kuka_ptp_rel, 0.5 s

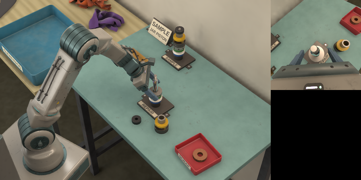R joints 36 27 30 120 -81 40 -61, 539 -195 100, 28 -51 -81, -89 -46 -1, 84. Torso joints 516. Camera -536 -871 1455, 55 40 -73, 55 -83 -4

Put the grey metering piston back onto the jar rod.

PTP_REL {A1 -3.39, A2 -6.10, A3 4.21, A4 9.45, A5 2.56, A6 3.31, A7 9.37}
